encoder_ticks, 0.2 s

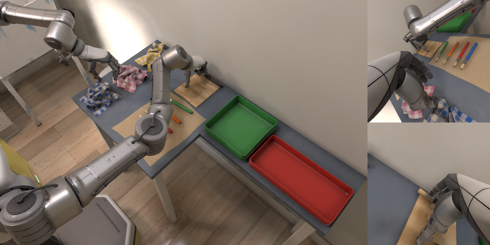R joints 77 16 -66 51 44 -64 58, 868 -14 26, 2 0 -100, 100 -3 2, 73, tips 9 -10 133, 16 112 134, 7 47 80, -11 44 71. L joints 84 77 -74 116 -93 52 -146, 544 159 153, -5 -10 -99, -87 50 0, 44, tips 14 -21 134, 25 -81 136, 6 -81 136, -11 -81 131. Torso joints 579. Base. Camera 262 -660 968, 35 44 -83, 72 -69 -7
2925,2225,1299,2628,2550,1320,2709,73,9,-10,133,16,112,134,7,47,80,-11,44,71,3002,2922,1210,3369,989,2635,390,44,14,-21,134,25,-81,136,6,-81,136,-11,-81,131,579,0,0,2048

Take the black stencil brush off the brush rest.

2923,2222,1298,2622,2548,1325,2709,73,9,-10,133,16,112,134,7,47,80,-11,44,71,3002,2922,1210,3369,989,2635,390,44,14,-20,134,25,-81,136,6,-81,136,-11,-81,131,579,0,0,2048
